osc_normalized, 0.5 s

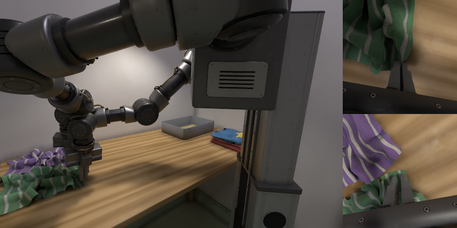R 632 -82 41, 13 -9 -99, -90 -43 -8, 7. L 513 17 32, 18 -13 -98, -71 -70 -4, 2. Base. Camera 142 542 391, 10 -97 -21, -99 -10 2

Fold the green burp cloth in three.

[0.064, 0.003, -0.021, 0.047, 0.122, 0.146, 0.41, -0.001, -0.001, -0.004, 0.000, 0.000, 0.000, 1.00, 0.000, 0.000, 0.000]
